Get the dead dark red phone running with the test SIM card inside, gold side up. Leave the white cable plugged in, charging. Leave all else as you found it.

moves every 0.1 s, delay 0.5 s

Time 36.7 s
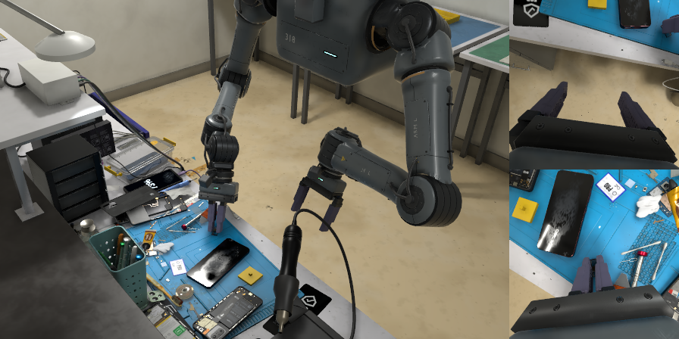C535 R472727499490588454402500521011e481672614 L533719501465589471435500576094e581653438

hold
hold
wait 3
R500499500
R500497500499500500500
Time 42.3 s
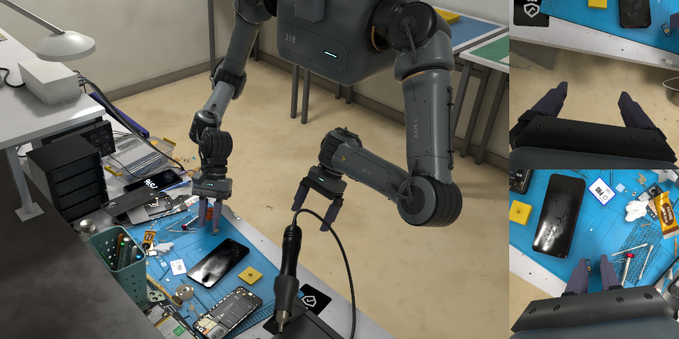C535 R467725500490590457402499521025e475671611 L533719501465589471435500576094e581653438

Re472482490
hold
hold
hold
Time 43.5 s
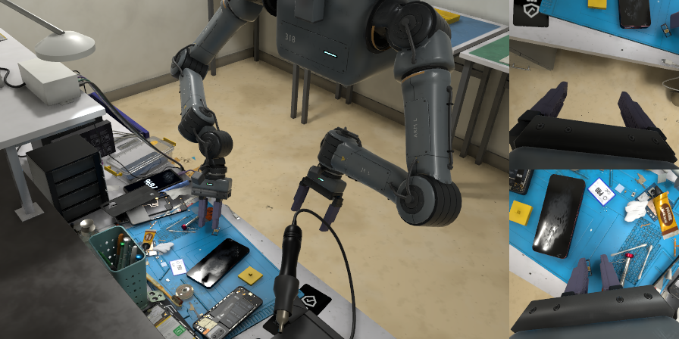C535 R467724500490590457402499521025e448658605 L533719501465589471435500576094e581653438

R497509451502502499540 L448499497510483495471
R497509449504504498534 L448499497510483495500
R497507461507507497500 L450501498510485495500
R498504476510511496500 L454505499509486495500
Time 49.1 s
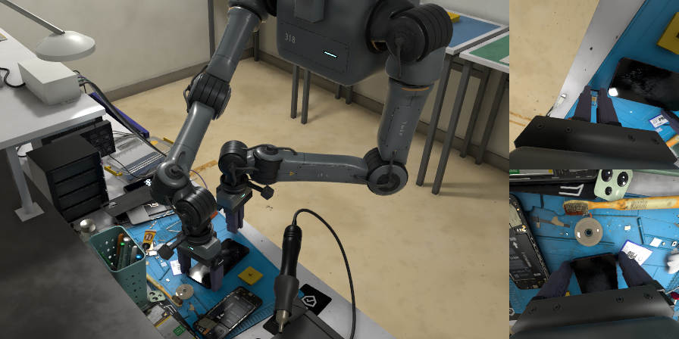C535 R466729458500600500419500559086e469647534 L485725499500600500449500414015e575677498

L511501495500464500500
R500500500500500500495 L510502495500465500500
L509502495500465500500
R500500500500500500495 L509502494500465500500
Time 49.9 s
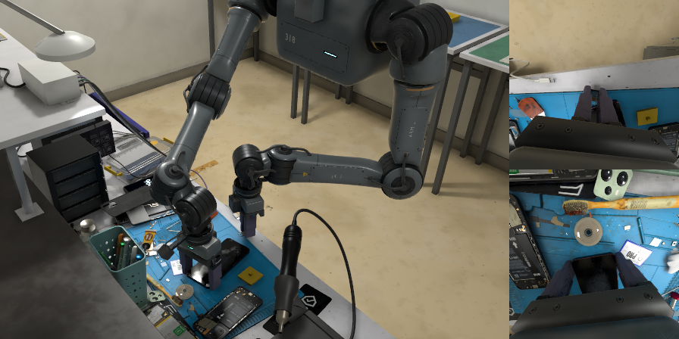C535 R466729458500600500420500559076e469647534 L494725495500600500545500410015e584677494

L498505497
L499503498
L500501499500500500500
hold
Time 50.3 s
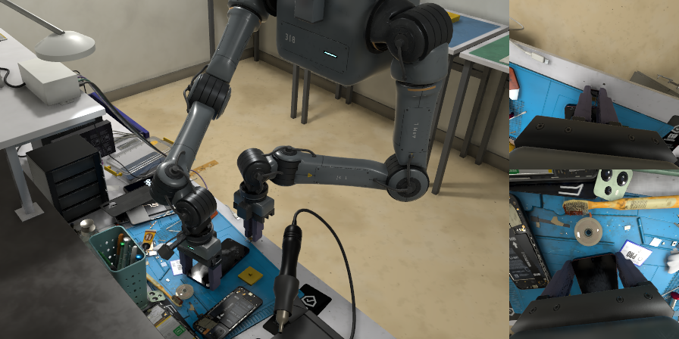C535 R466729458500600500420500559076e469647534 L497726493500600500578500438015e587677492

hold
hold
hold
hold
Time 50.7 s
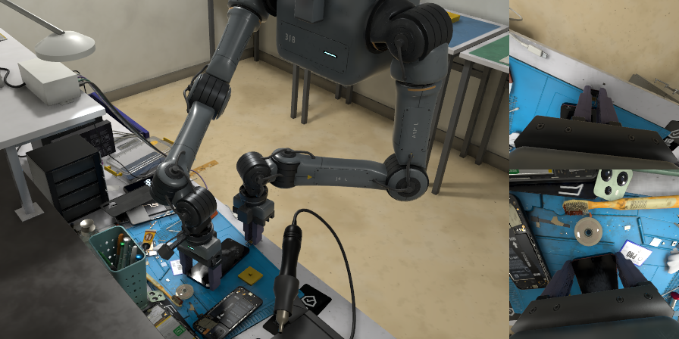C535 R466729458500600500420500559076e469647534 L497728492500600500581500441015e586677492

L498501499500496500500
L496501499500492500500
L496500499500490500500
L497500499500491500500
L498500499500494500500
L498500499
L499500498
L499501498
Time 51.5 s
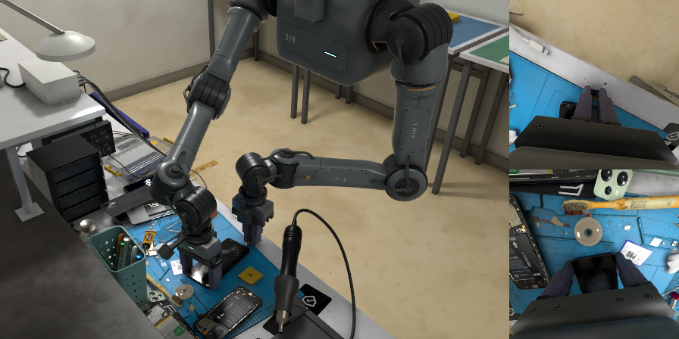C535 R466729458500600500420500559076e469647534 L496728491500600500584500446015e585677492

L499501498
L499501499
hold
L500501499
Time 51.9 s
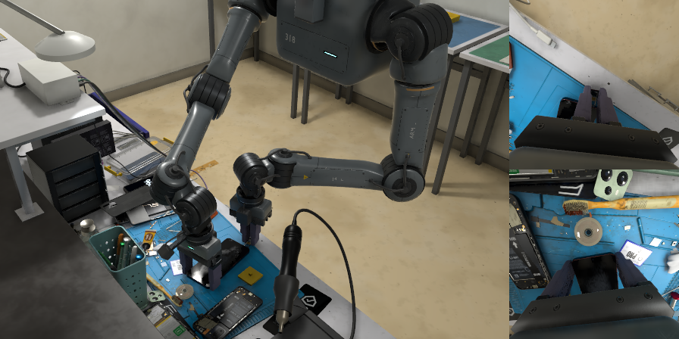C535 R466729458500600500420500559076e469647534 L495728491500600500589500454015e584677492

hold
L499500499
hold
L498499500
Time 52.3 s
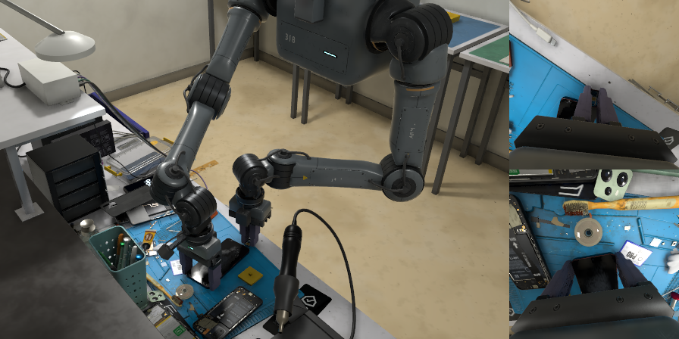C535 R466729458499600500420500559076e469647534 L495729491500600500589500454015e584677492

hold
hold
L499500501500502500500
L498500500500504500500
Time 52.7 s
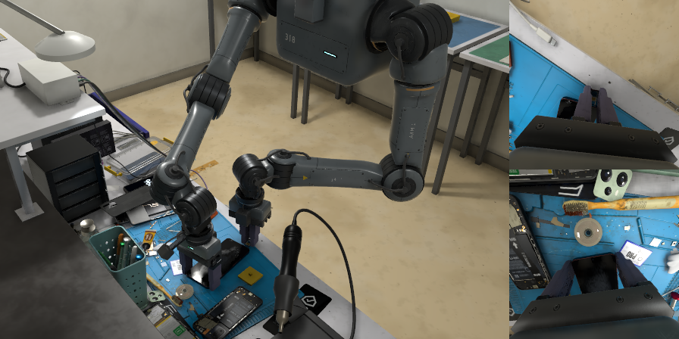C535 R466729458500600500420500560076e469647534 L495729491500600500589500454015e584677492

L499500499500506500500
L500500499500507501500
L500500498500507501500
L500500498500506500500
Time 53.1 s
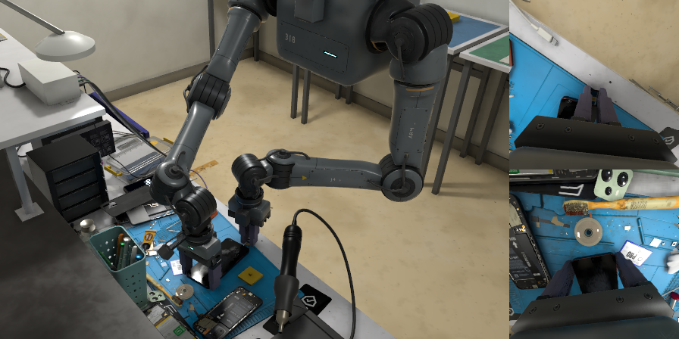C535 R466729458500600500419500559076e469647534 L494729491500600500589500454015e583677492

L500500498501505500500
L500500498501504500500
L500500498500502500500
L499500498
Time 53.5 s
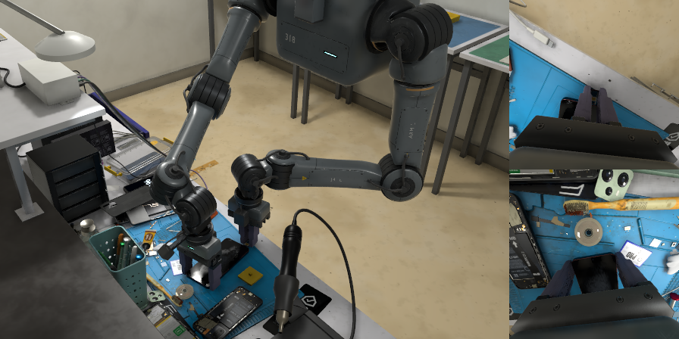C535 R466729458500600500419500559076e468647534 L494729490500600500585500448015e583677492

hold
hold
hold
hold
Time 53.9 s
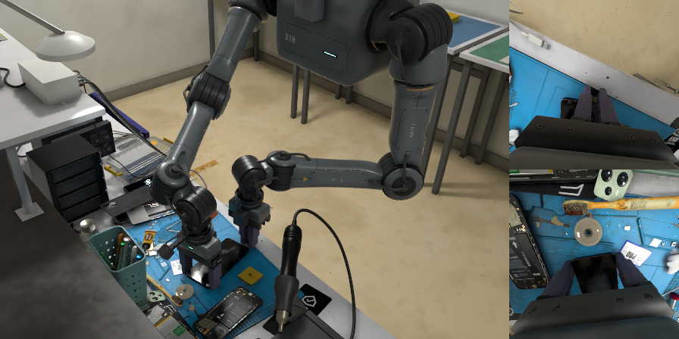C535 R466729458500600500419500559076e469647534 L494729489500600501581500441015e584677494

hold
R500500500500500499490 L500500500500500500510
L500500500500500500509
hold
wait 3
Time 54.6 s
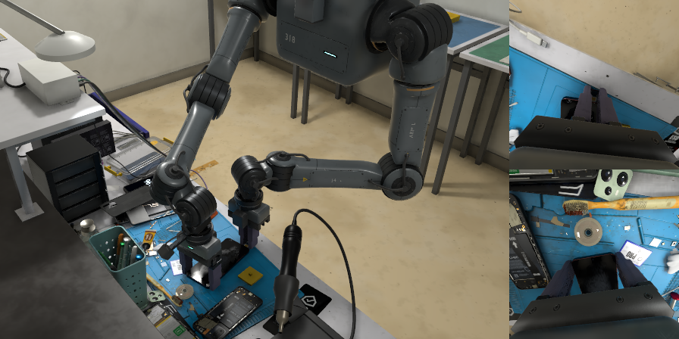C535 R466729458500600500419500559076e469647534 L494729489500600500581500441015e583677493

L503500504
L507501510
L509501512
L509501510
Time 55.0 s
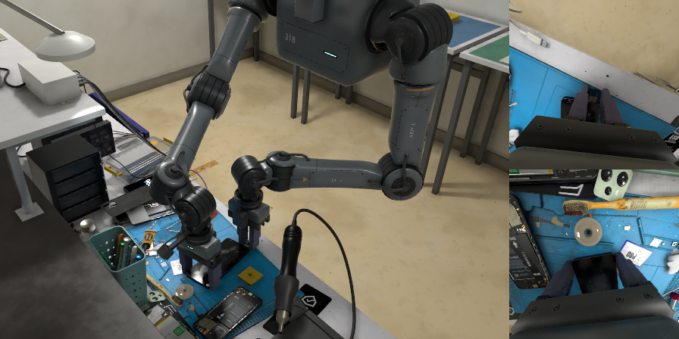C535 R466729458500600500419500559075e468647534 L494729489500600500581500441024e583677493

L506501507
hold
L500500501
L500500500500500500476
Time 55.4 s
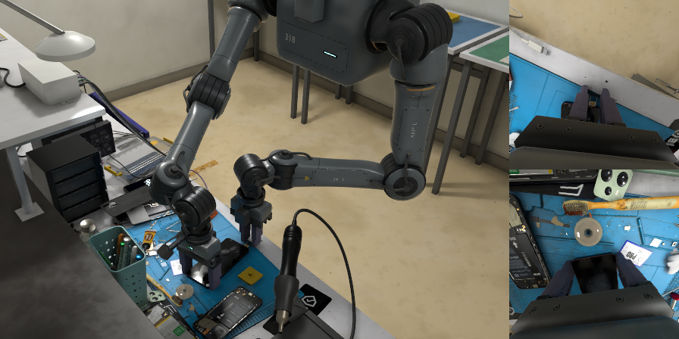C535 R466729458500600500419500559075e468647534 L496729492500600500581500441024e585677493

hold
hold
hold
hold
hold
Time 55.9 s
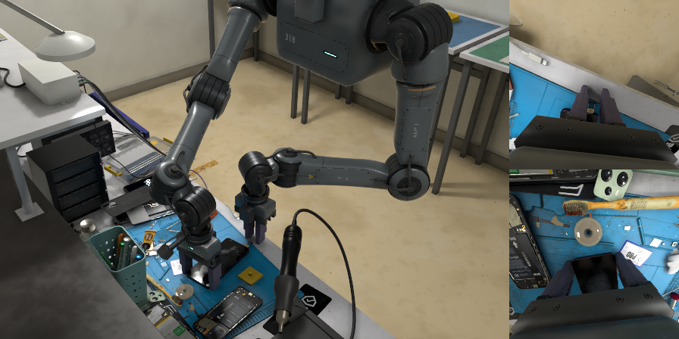C535 R466729458500600500419500559075e468647534 L498729494500600500581500441024e587677493

hold
L498500498
L496500495
L496500494
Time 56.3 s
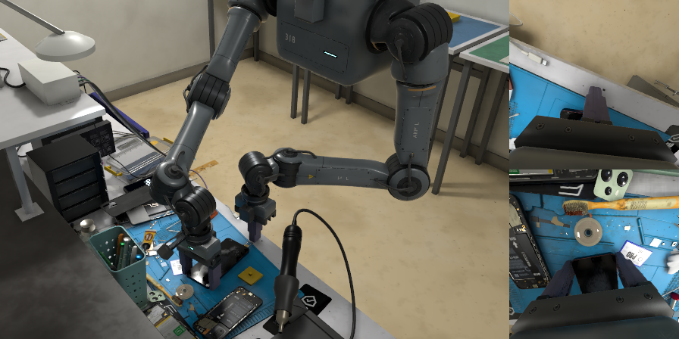C535 R466729458500600500419500559075e468647534 L498729494500600500581500441000e587677493

L496500495
L496500495
L496500494
L496500494
L496500495
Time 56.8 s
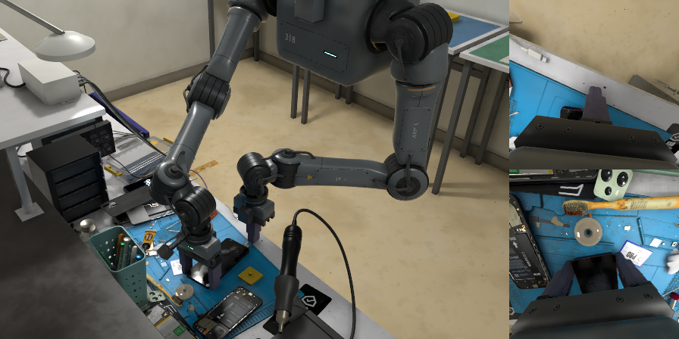C535 R466729458500600500419500559075e468647534 L497729493500600500580500441000e587677493

L497500496
L498500497
L498500498
L498500498
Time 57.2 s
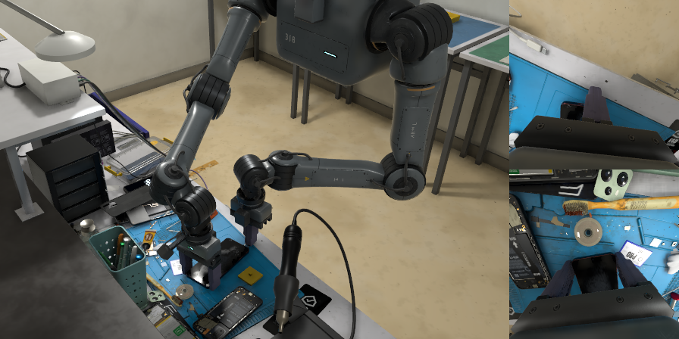C535 R466729458500600500419500559075e468647534 L495729490500600500580500441000e585677493

hold
R501500500
hold
hold
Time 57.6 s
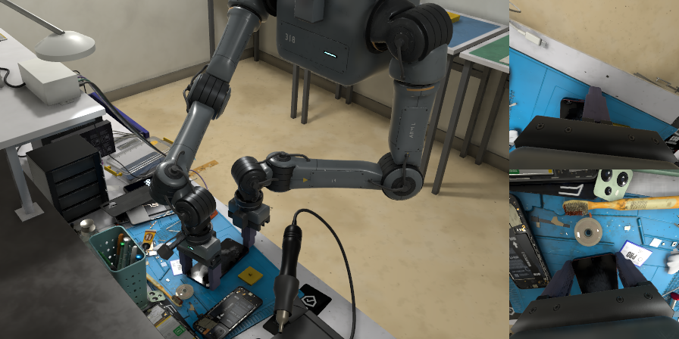C535 R466729458500600500419500559075e468647534 L494729489500600500581500441000e583677493

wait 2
R501500501 L499500498
L498500497499500501500
R502501502501500500500 L497500496
L497500495
R503501503501500499500 L496500495
L496500494498500502500
R504501504502500499500
L496500494
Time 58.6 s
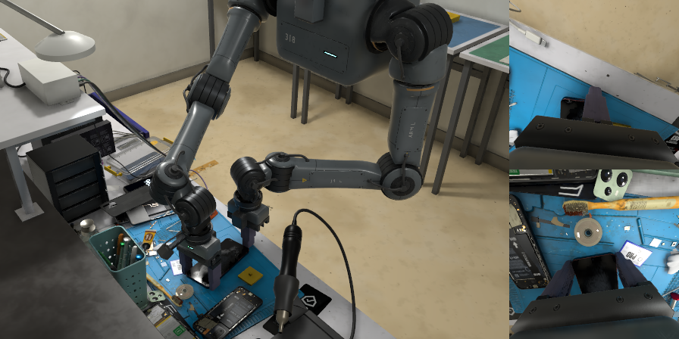C535 R466729458500600500419500559075e468647535 L494729488500600500580500441000e583677493

hold
L496500494498499502500
hold
hold
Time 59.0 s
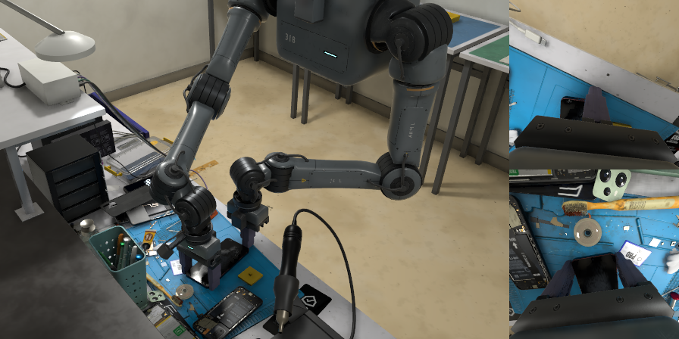C535 R466729458500600500420500560075e468647535 L494729488500600500580500440000e583677493

hold
R503501502501499498500 L499499499499500501500
R502501500500499499500 L502498503500500501526
L504495509500504500500
L505493514500511500500
L500493515500520500500
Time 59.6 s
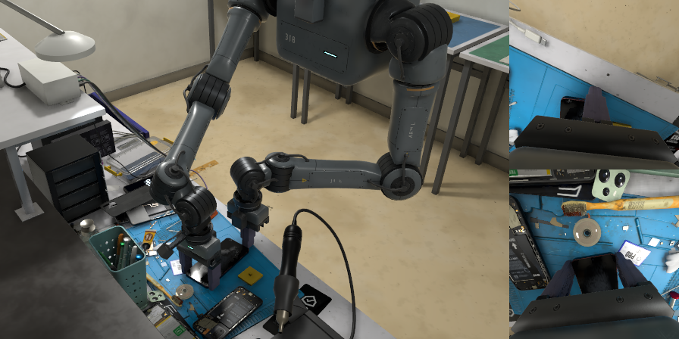C535 R466729458499600500420499560075e468647534 L494729488500600500580500440000e583677493

L496495516500528500500
L492495518500533500500
L492496518500535500500
L493497517500535500500
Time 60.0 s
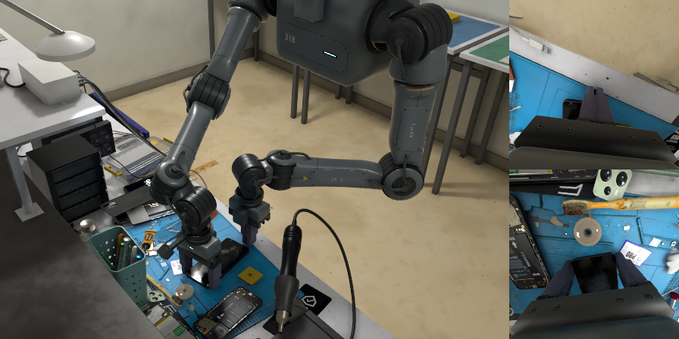C535 R466729459500600500419500559075e468647534 L495728491500600501577500437012e584677493

L493498518500534500500
L493499518500534500500
L493500518500535500500
L493500518501534500500
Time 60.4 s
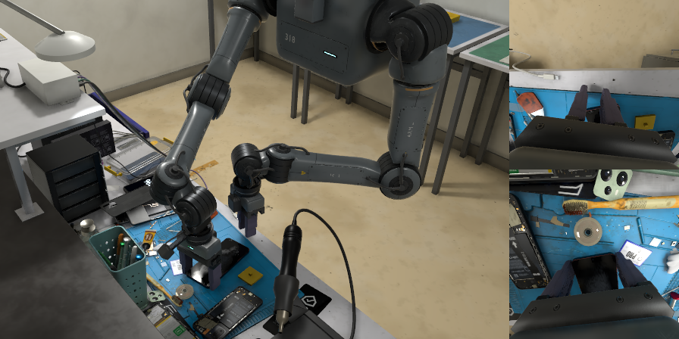C535 R466729458500600500419500559075e469647534 L492725498500600500543500410026e583677494

L492501518501534500500
L492502517500534500500
L493502517500534501500
L494503515500530501500
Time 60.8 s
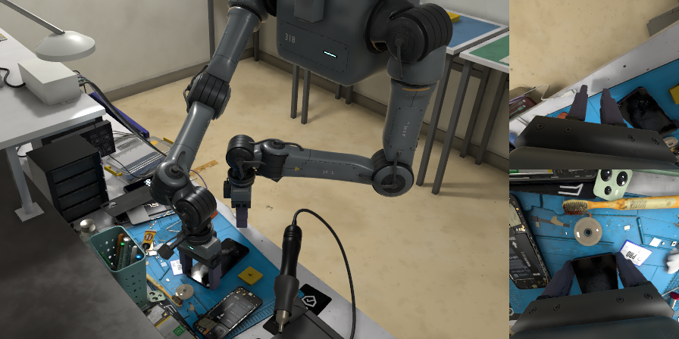C535 R466729458500600500419500559075e469647534 L489725506500600500491500400026e579677497

L495504513500525500500
L496503509500518500500
L497501506500511500500
hold
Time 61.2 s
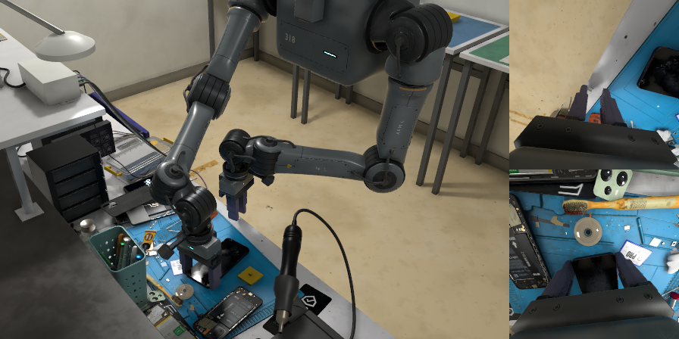C535 R466729458500600500419500559075e469647534 L486725514500600500442500419026e575677500

L500500500501501500500
hold
hold
hold
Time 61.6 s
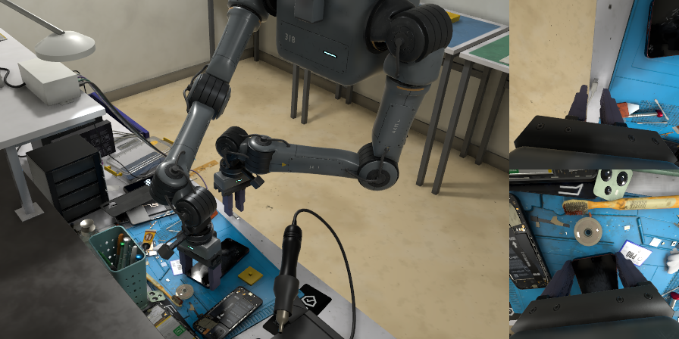C535 R466729458500600500419500559075e469647534 L483726519500600500418500443026e572677502

hold
hold
L501504500499499500493
L501508500
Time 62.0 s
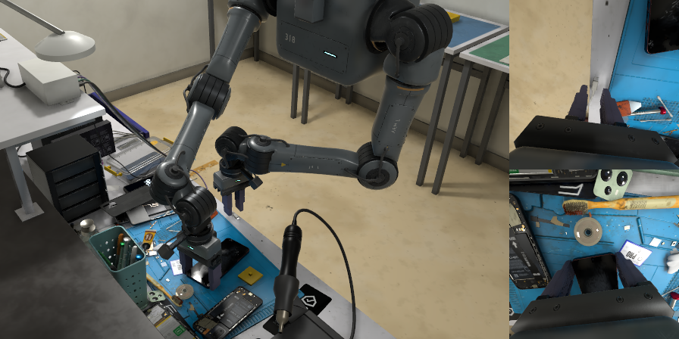C535 R466729458500600500419500559075e469647534 L483726519500600501416500445026e572677503

L501508499500499500500
L500507500
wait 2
L500500500500500500495
hold
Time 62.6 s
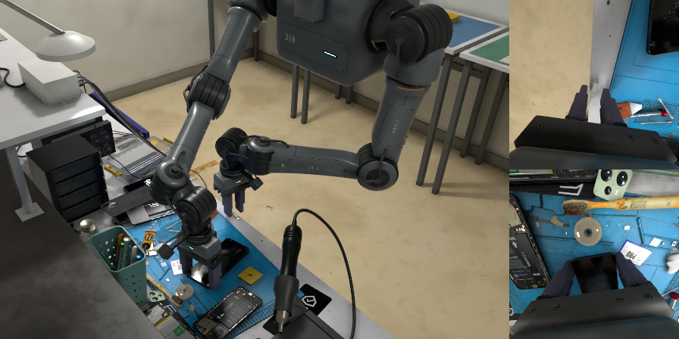C535 R466729458500600500419500559075e469647534 L483728519500600500417500444026e572677502

hold
hold
L501500500500500500486
hold
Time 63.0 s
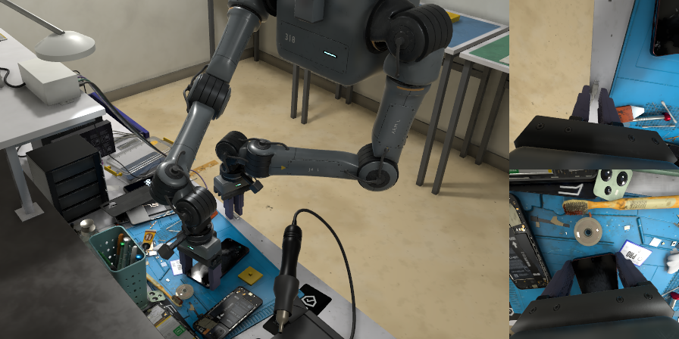C535 R466729458500600500419500559075e469647534 L483730519500600500417500444019e572677502

hold
hold
hold
hold
hold
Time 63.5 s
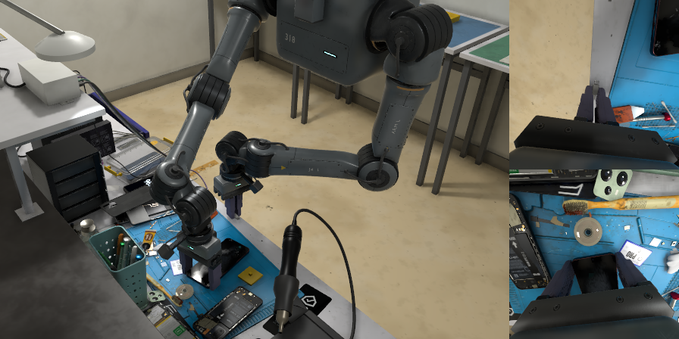C535 R466729458500600500419500559075e469647534 L483730519500600500417500444010e572677502

hold
L500494499500501500500
L501488497500504500500
L504490493500510500500
L507495489500516500500
L509497485500520500500
L509498484500523499500
L509499482499524499500
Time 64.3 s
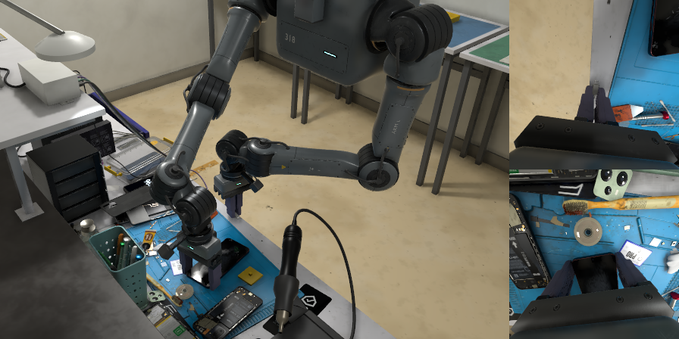C535 R466729458500600500419500559075e469647534 L484728519500600500417500445010e572677502

L508499482500524500500
L508501481500524500500
L507502481500524500500
L507503480500524500500
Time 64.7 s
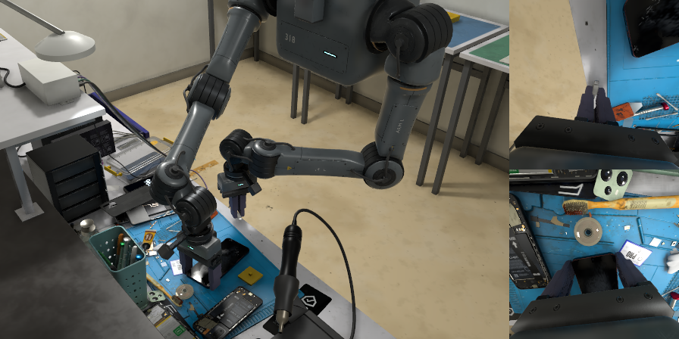C535 R466729458500600500419500559075e469647534 L487726514500600500405500468010e575677504

L507503481500523500500
L505504483499520500500
L503504486499516500500
L500505489500509500500
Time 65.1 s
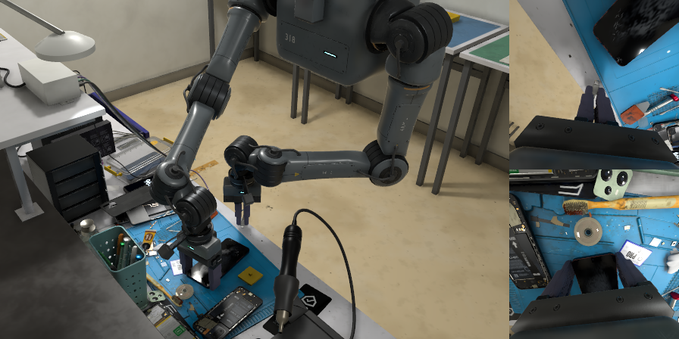C535 R466729458500600500419500559075e469647534 L490726505500600500400500505010e577677506

L498504494
L498503497
L499501499
hold
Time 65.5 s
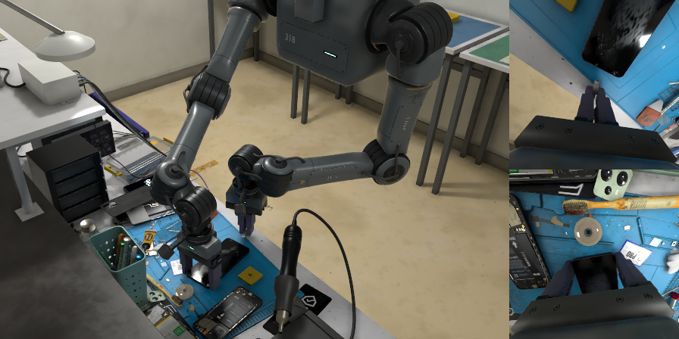C535 R466729458500600500419500559075e469647534 L493727498500600500407500537010e578677508

hold
hold
hold
hold
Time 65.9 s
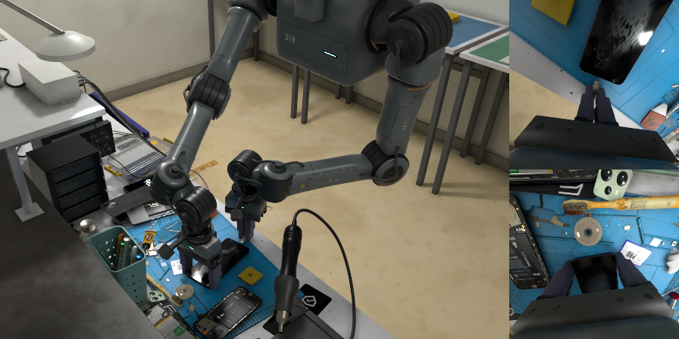C535 R466729458500600500419500559075e469647534 L492729495500600500409500542010e577677507

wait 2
L499500499
L498500498500499500500
L498500497
L498500498
L498500498
hold
R500500500 L499501498
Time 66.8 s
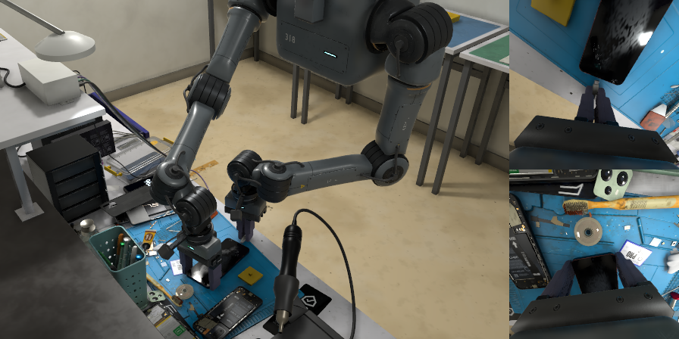C535 R466729458500600500419500559075e469647534 L492729495500600500409500541010e577677507

hold
L499501498
hold
L499501500
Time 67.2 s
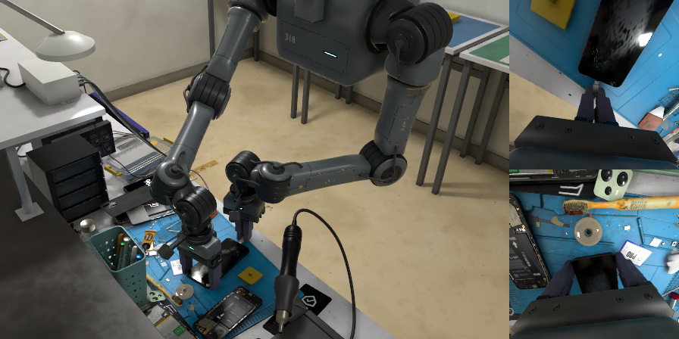C535 R466729458500600500419500559075e469647534 L491729494500600500409500541010e576677507

hold
L498500501
hold
L498500501500501500500
R500500500500501500500 L498500501500503500500
L497500501500504501500
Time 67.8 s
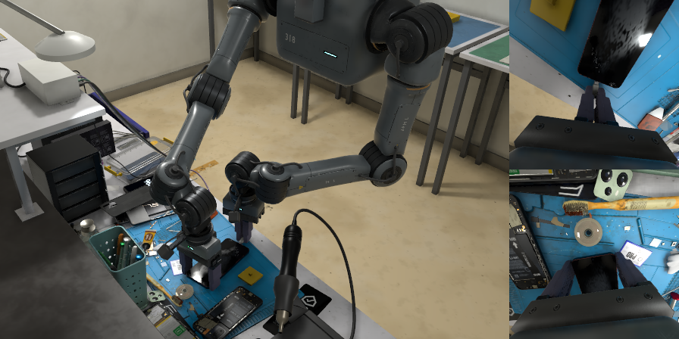C535 R466729458500600500419500559075e469647534 L491729494500600500409500540010e576677506

L497500501500505501500
R501500500 L499500500500506500500
L499500500501507501500
L499500500500508501500
